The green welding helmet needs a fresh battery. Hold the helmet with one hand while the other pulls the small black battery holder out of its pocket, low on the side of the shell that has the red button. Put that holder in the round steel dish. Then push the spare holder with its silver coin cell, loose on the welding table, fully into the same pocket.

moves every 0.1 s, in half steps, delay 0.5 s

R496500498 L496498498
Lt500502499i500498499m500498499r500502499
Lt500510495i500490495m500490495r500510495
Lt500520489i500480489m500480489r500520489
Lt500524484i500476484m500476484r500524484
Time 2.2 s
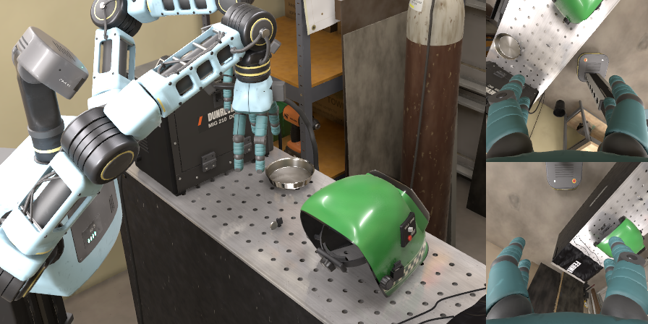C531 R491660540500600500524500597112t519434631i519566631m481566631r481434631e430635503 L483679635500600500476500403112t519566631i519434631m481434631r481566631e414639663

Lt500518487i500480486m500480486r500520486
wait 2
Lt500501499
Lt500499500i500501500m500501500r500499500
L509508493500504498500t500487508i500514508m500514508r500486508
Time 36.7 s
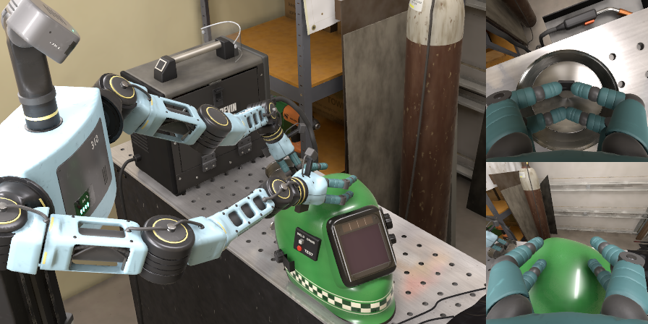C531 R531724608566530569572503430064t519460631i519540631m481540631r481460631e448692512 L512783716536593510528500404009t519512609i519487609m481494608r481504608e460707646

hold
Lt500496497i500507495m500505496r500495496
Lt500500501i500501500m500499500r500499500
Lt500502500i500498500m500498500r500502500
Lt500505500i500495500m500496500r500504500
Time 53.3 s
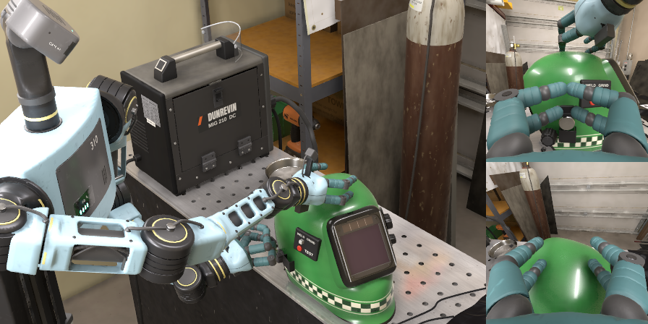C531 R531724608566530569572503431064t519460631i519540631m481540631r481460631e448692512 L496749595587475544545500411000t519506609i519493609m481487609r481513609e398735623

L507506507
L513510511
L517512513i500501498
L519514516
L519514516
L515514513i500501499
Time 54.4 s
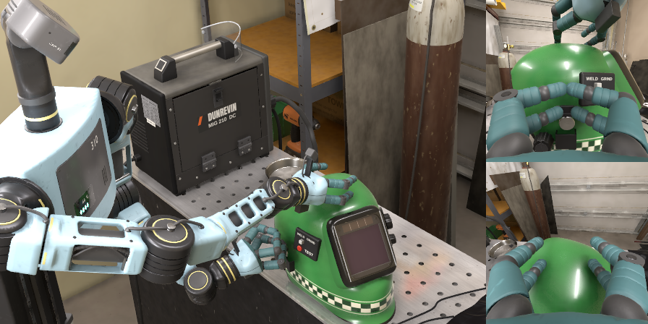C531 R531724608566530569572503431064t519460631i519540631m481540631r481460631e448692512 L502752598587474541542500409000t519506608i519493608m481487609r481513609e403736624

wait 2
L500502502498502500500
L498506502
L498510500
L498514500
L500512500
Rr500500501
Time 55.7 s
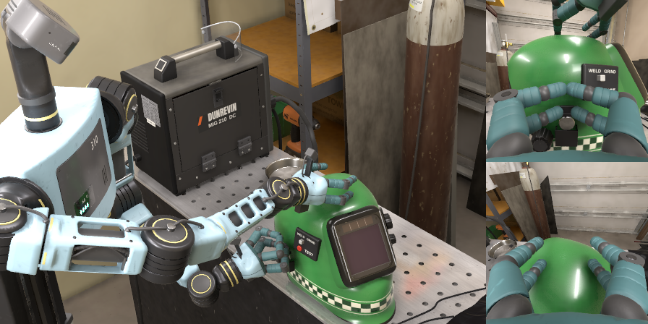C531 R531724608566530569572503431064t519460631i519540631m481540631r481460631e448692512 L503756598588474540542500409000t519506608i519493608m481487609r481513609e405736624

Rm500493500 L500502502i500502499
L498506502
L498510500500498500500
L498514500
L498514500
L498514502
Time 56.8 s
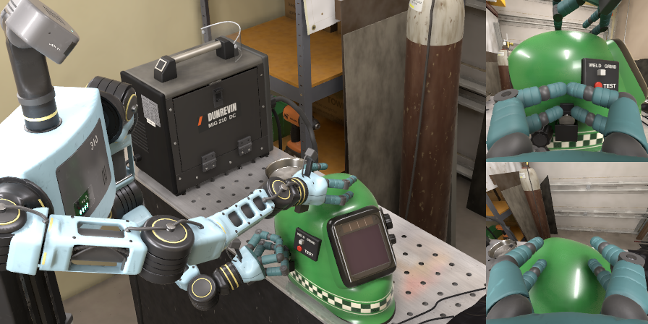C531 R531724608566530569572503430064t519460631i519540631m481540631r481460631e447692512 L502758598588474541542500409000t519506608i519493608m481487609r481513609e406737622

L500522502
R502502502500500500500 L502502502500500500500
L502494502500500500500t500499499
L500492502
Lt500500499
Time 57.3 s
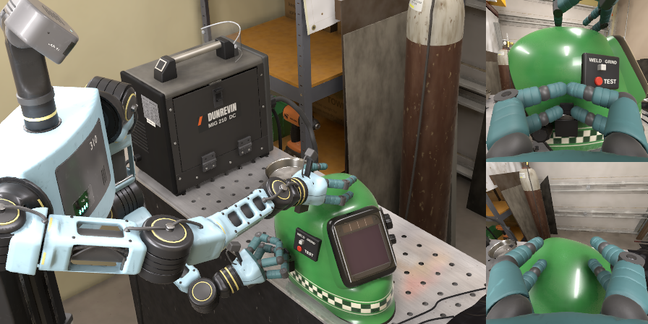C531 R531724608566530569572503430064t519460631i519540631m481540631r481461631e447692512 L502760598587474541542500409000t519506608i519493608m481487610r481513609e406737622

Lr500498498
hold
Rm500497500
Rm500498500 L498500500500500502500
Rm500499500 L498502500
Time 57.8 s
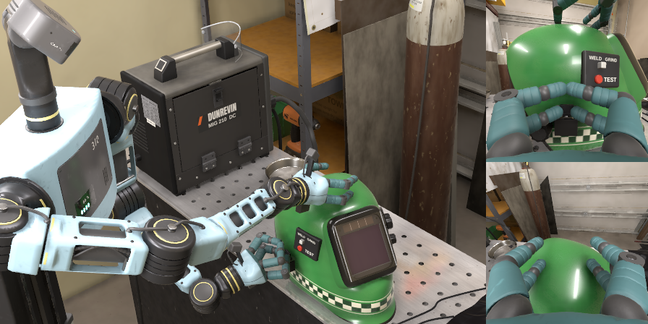C531 R532724608566530569572503431064t519460631i519540631m481538631r481459631e448692512 L503760598587474541542500409000t519505609i519493609m481487610r481513609e406737621

Rm500500499r500501501 L496506500
L498506500
Rm500501500 L498508500
Rm500501500r500501500 L498508500
Rm500502500 L498508500
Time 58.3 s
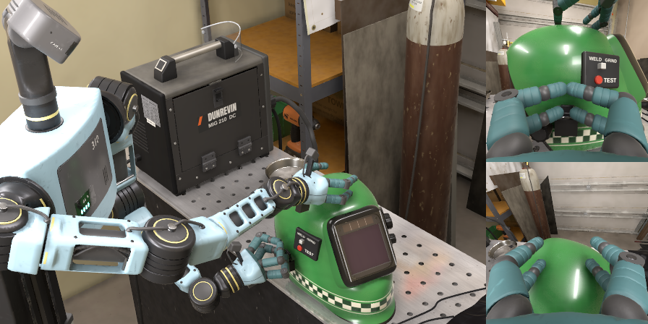C531 R532724608566530569572503431064t519460631i519540631m481536631r481459631e448692512 L503760599588474541542500409000t519506609i519493609m481489609r481511608e406737622

L498508498
Lt500498500
Rm500502500
Lt500498499
L498500500t500499499r500499500
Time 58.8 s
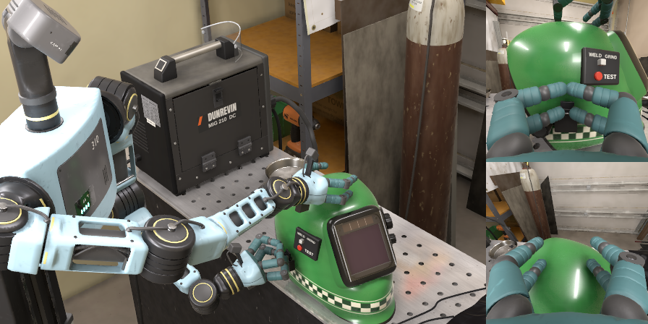C531 R532724608565530569572504431064t519460631i519540631m481538631r481460631e448692512 L502762599588475541542500409000t519506609i519493609m481490608r481511608e406737621

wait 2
Rm500502501r500499500 L492498497
L486496495
L483490493
Rm500502500 L481484490
Rr500498500 L483476491
L485472493
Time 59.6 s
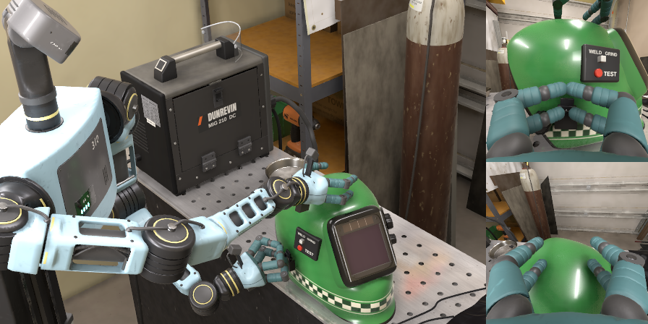C531 R532724608566530569572504431064t519460631i519540631m481539631r481461631e448692512 L502762599588475541542500409000t519506609i519493609m481490608r481510607e407737621

L486474495
L490478497
Rr500497500 L494486498
hold
hold
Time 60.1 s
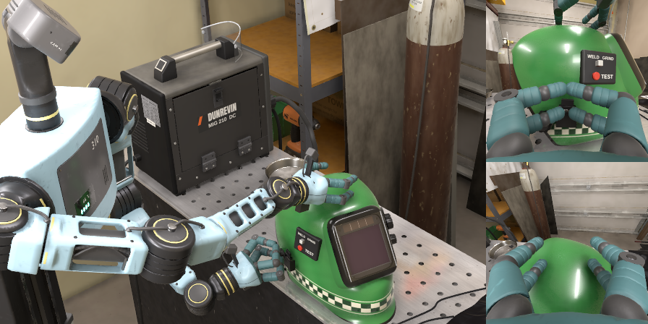C531 R532724608566530569572504431064t519460631i519540631m481540631r481461631e447692512 L500761597588475541542500409000t519506609i519493609m481490608r481510607e404737621

hold
hold
Rm500502499r500496500 Lt500500499
hold
L498498498i500501499
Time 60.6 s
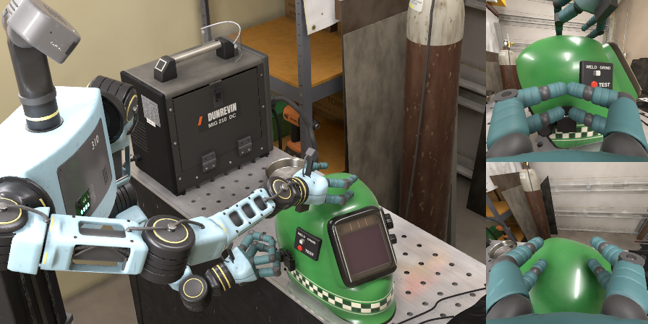C531 R532724608566530569572504431064t519460631i519540631m481540631r481461631e447692512 L498757597588475541542500409000t519506609i519493609m481490608r481510607e402736622

Rm500502500
Rr500496500
hold
Lt500499500i500502499
Rr500496500
hold
R498504500
R498506500m500501501
R498510500r500496500
hold
Rr500495500 L498500500
Lt500498499
R500512500
hold
Rm500501500
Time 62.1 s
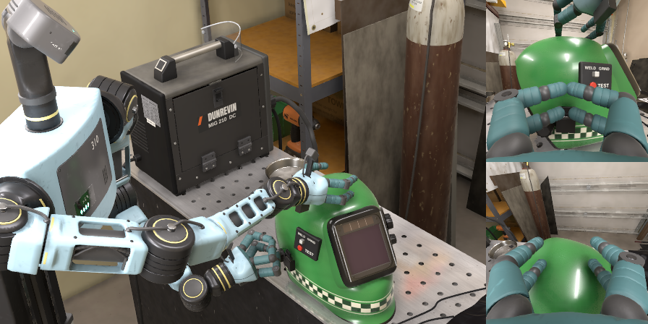C531 R532724608566530569572503431064t519460631i519540631m481540631r481460631e447692512 L498756596588475541542500409000t519506609i519493609m481490608r481510607e402736622

L500500502t500499499
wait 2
L500504502498500506500t500501500i500500499m500499500r500501500
L500508502493500511500t500509501i500493501m500494501r500506502
L500514502488500521500t500516501i500485501m500489501r500512502
L502518502486502529500t500517500i500484500m500488500r500513501
L502520502485502535500m500491500
L502522502483502537500
L502522502483500537500t500501500i500498500
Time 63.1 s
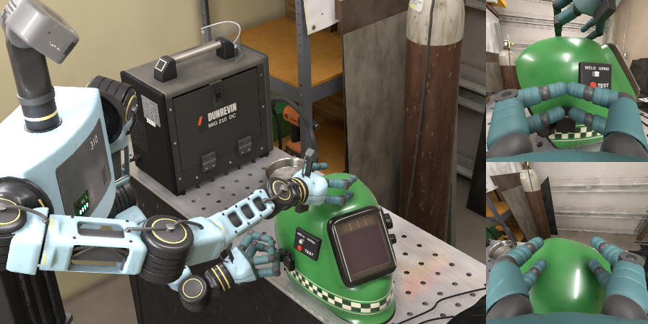C531 R532724608566529569572503431064t519460631i519540631m481540631r481460631e447693513 L498757596588475541542500409000t519506609i519493609m481489608r481510607e402736622

Rr500496501 L502522502483500537500
L502524502483500537500e477494492
L502524502483500537500
Rm500501499 L502524504483502537500
Rr500496500 L502522504483502537500
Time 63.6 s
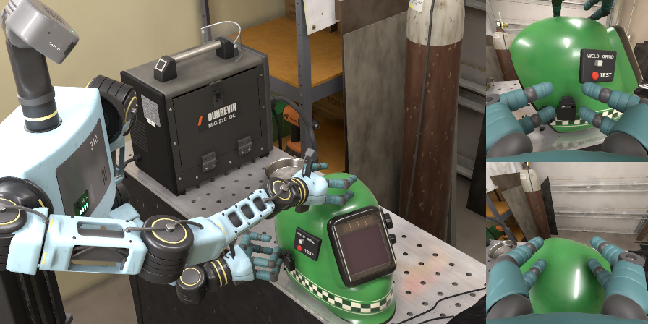C531 R532724608566529569572503431064t519460631i519540631m481540631r481460631e447693513 L498760597591495542542500409032t519525609i519476609m481477609r481523609e397735622

L502520502483502535500
L502520500485500531500
L502516502488500525500
L502512500490500519500
Rm500500501 L500508502493500513500
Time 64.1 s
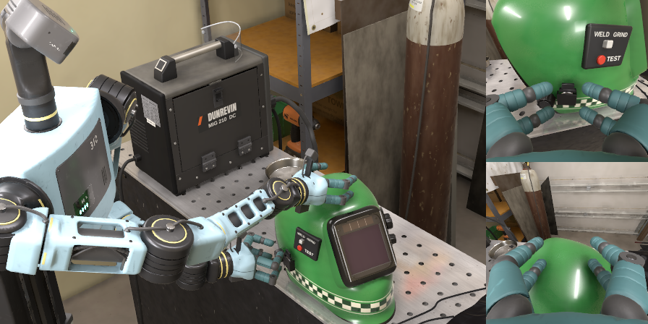C531 R532724608566529570572503431064t519460631i519540631m481540631r481460632e447693513 L499766597588523541542500409033t519525609i519476609m481476609r481524609e392734620

hold
hold
hold
hold
Rr500497499
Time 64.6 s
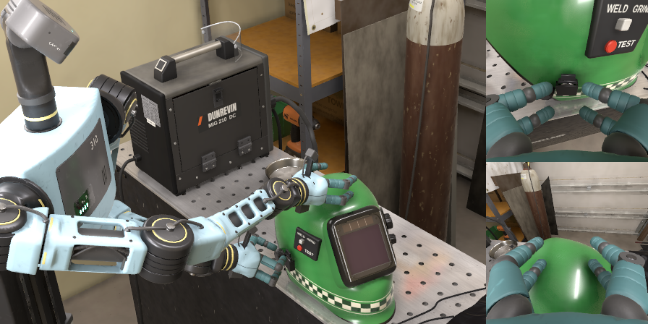C531 R532724608565529570572503431064t519460631i519540631m481540630r481460631e447692513 L499770597582544537542500409033t519525609i519476609m481476609r481524609e390734617

L502500500
L506500502
L512500505
Rr500497500 L517502509502502500500
L521502510
L519502510
hold
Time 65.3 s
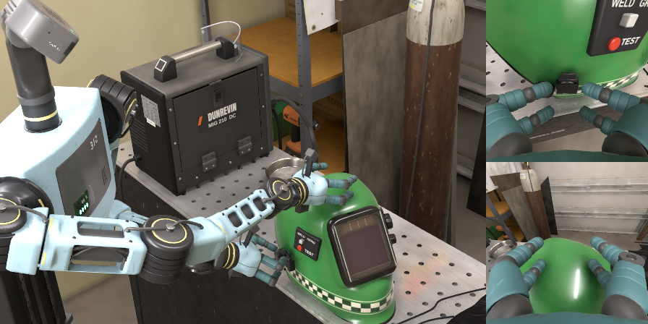C531 R532724608566529569572503431064t519460631i519540631m481540631r481460631e447693513 L499770597580547537542500409033t519525609i519476609m481476609r481524609e390734617

Rr500497501
hold
Lt500495500i500505500m500505500r500495500
hold
Lt500495500i500505500m500505500r500495500
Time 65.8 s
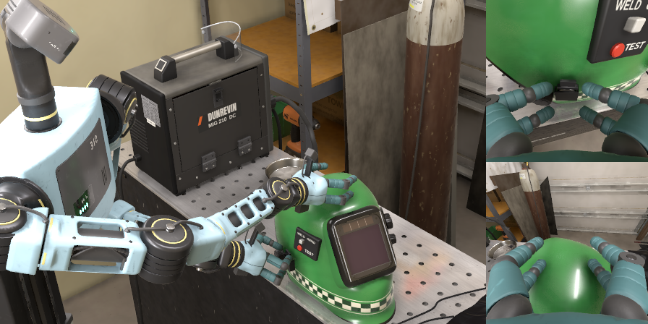C531 R532724608566529569572503430064t519460631i519540631m481540631r481460631e447693513 L502771598581547536541500409033t519525609i519476609m481476609r481524609e392734617

Lt500495500i500505500m500505500r500495500
Lt500495500i500505500m500505500r500495500
Lt500495500i500505500m500505500r500495500
Lt500495500i500505500m500505500r500495500
Lt500499500i500505500m500505500r500495500
Lt500501500i500505500m500505500r500495500
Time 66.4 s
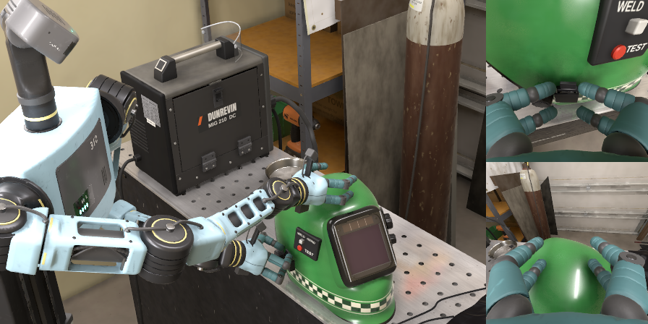C531 R532724608566529569572503431064t519460631i519540631m481540631r481460631e447693513 L502770599581547536541500409023t519520609i519480609m481480609r481520609e393735617

Li500499500m500505500r500495500
Lm500505500r500495500
Rr500497500 Lm500505500r500495500
Li500501500m500503500r500497500
Lt500494496i500510494m500507494r500493494
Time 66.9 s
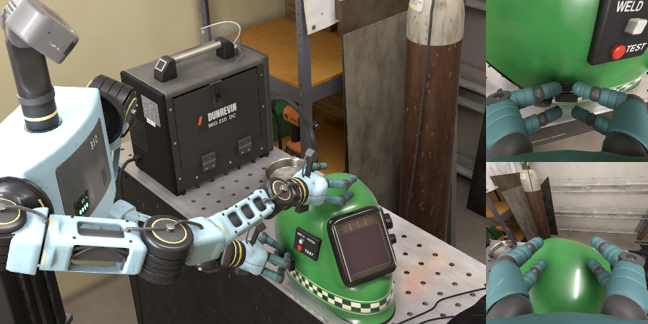C531 R532724608566529569572503431064t519460631i519540631m481540631r481460631e447693513 L502770599581547536541500409010t519513609i519487609m481487609r481513609e393734617

Lt500488491i500518486m500514486r500486486
Lt500489492i500516487
Lt500491494i500513490m500510492r500490492
Li500514490
Lt500490493m500510492r500490492
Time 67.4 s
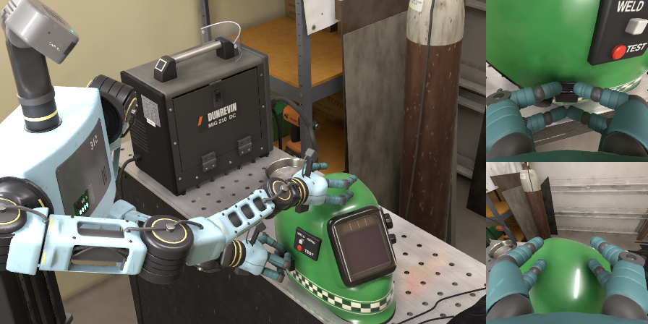C531 R532724608566529569572503431064t519460631i519540631m481540631r481460631e447693513 L502770599581547536541500409012t519515609i519487609m481493609r481507609e393734617

Rr500498500 Li500515489m500511491r500489491
hold
Li500515487r500488490
Lt500489492i500516487m500512490
hold
Li500517486m500513489r500487489
hold
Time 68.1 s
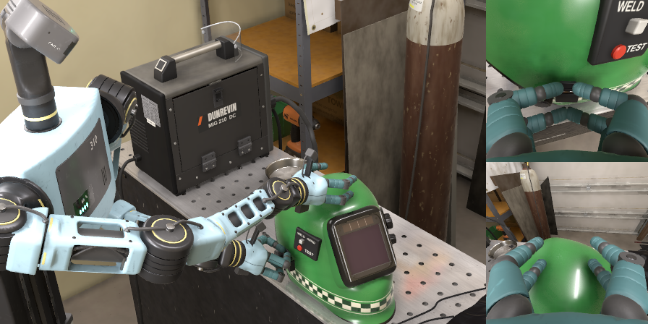C531 R532724608566529569572503431064t519460631i519540631m481540631r481460631e447693513 L502770599581547536541500409009t519514609i519488609m481495607r481505607e393734617

Lt500488491i500517485m500513488r500487488
Li500518485
Li500518484m500514487r500486487
Lt500487490
Rm500499500 Li500519483
L502502502m500515486r500485486
L504502502
Lt500486489i500520482m500515485r500485485
Lt500486488i500521480m500516484r500484484
Rr500497499 Lt500485488i500521479m500517483r500483483
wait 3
Rr500498500 L500506500498500502500
L500508500
Rr500498501 L500512500
L502514500
L502516500
L502518500
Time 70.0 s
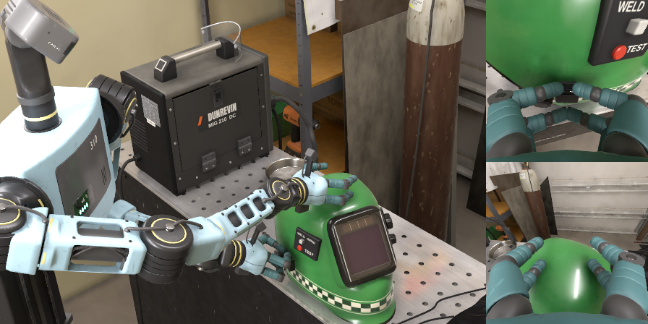C531 R532724608566529569572503430064t519460631i519540631m481540631r481460630e447693513 L502770599581546536541500409009t519514609i519488609m481496607r481505607e393735617

L502518502
L502520502
hold
hold
Rr500497500
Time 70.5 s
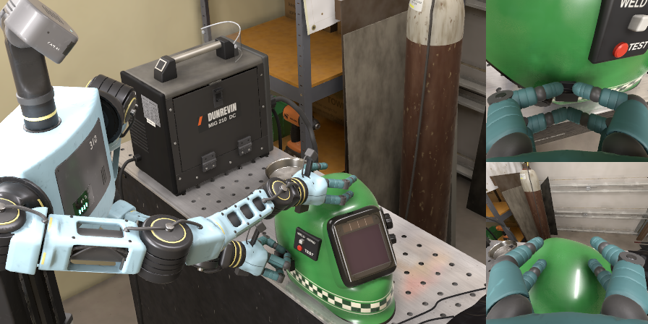C531 R531724608566529569572503431064t519460631i519540631m481540631r481460631e447693513 L502771599581547536541500409009t519514608i519488609m481496607r481505607e393735617

Lt500486490i500522477
Rm500498500
hold
L504506500t500493495i500513489m500509492r500490492
Rr500496500 L504504500t500500499i500499500m500499500r500499500
Lt500502500i500498500m500498500r500502500
Lt500505500i500496500m500497499r500504499
L502502500t500511502i500489500m500486500r500515500
Rm500498500 Lt500515504i500485501m500484501r500516501
Lt500514504i500486501m500486502r500514502
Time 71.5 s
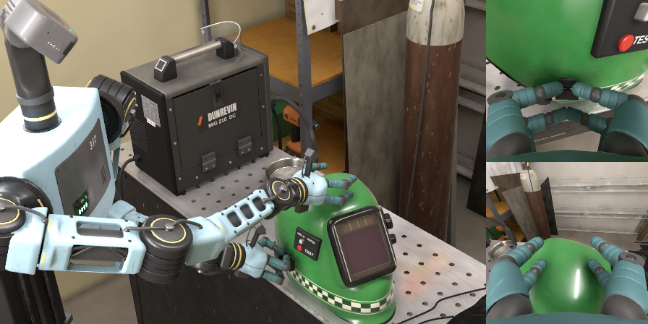C531 R531724608566529570572503431064t519460631i519540631m481541631r481460631e447693513 L502773599581547536541500409009t519513607i519488609m481495607r481505607e393735617

Lt500503501i500495500
Li500501500m500496501
Rm500499500 L490494497t500499499
Rr500498501 L477484492
L461476485
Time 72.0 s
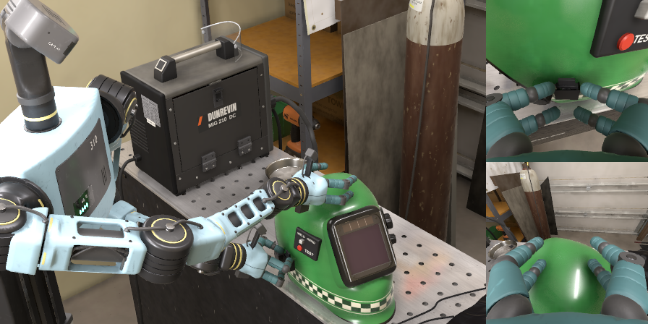C531 R532724608566529569572503431064t519460631i519540631m481540631r481460631e447693513 L502773599580547536541500409033t519525609i519476609m481481608r481519608e393735617

L453470482
Rr500498500 L457472485
L473482490500498498500
hold
Rr500498500 L496498500
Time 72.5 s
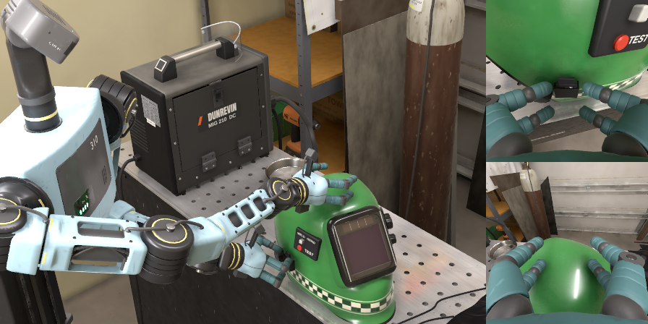C531 R532724608566529569572503431064t519460631i519540631m481540631r481459631e447693513 L500771597580547536541500409033t519525609i519476609m481476609r481524609e391734617

Rm500499501 L500500500500500500500
hold
hold
R500496500 L494492500t500510508i500488509m500488509r500512509
R498478498 L486484497t500517519i500485519m500485519r500516519
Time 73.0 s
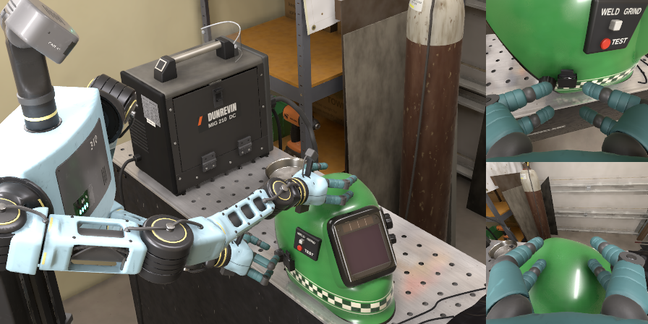C531 R532724608566529570572503431064t519460631i519540631m481540631r481460631e447693513 L494768595581547536541500409033t519525609i519476609m481476609r481524609e387732617

R489454489 L475470492t500514517
R478432478r500499500 L467460485i500490511m500490511r500510511
R461424463m500501500r500501500 L459452483t500503503
R454428454e513480419 L457452481
R455444456 L465458483
R467460467r500501500 L475470488
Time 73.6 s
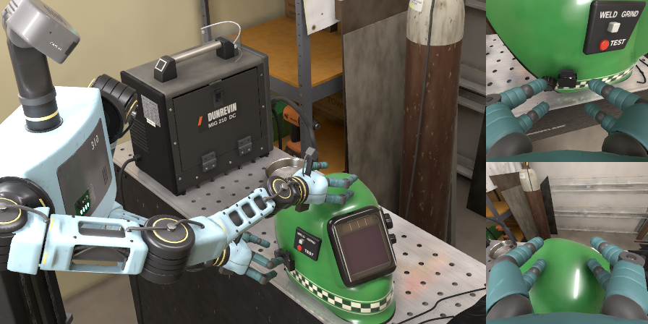C531 R532723608566530569572503430064t519460631i519540631m481539632r481459631e448692512 L494766595580547536541500409057t519538623i519464622m481464622r481536622e386732617

R480478480 L484482495
hold
L496496500
hold
hold
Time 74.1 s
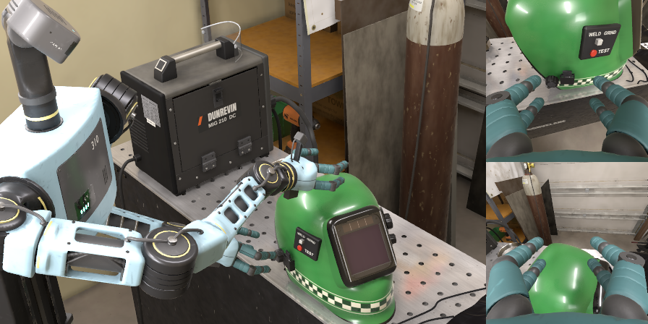C531 R525710601566530569572503430064t519460631i519540631m481540632r481459631e450689499 L487758592580547536541500409070t519543629i519457629m481457629r481543629e380729616

hold
hold
L496500498
L494498498
hold
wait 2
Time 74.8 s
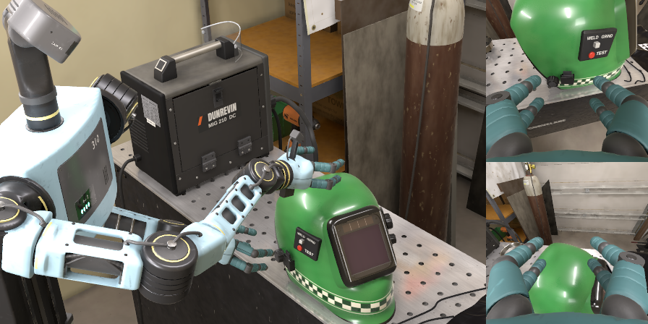C531 R524708599566530569572503430064t519460631i519540631m481540632r481459631e450688495 L486756591580547536541500409070t519543629i519457629m481457629r481543629e379728616

hold
hold
hold
hold
hold
hold
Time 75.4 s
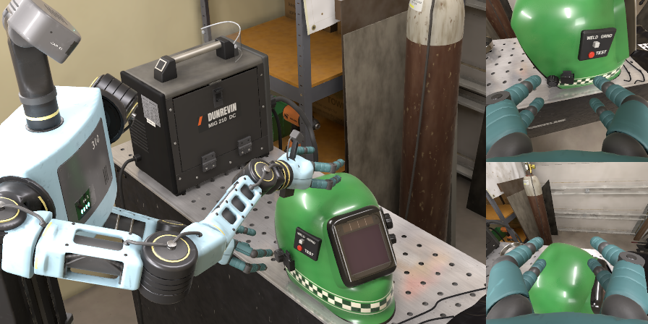C531 R524708599566530569572503430064t519460631i519540631m481540632r481459631e450688495 L485756591580547536541500409070t519543629i519457629m481457629r481543629e379728616

hold
hold
hold
hold
hold
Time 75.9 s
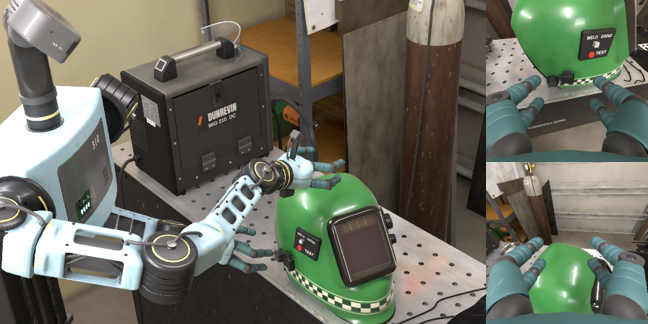C531 R524708599566530569572503430064t519460631i519540631m481540632r481459631e450688495 L485756591580547536541500409070t519543629i519457629m481457629r481543629e379728616

done
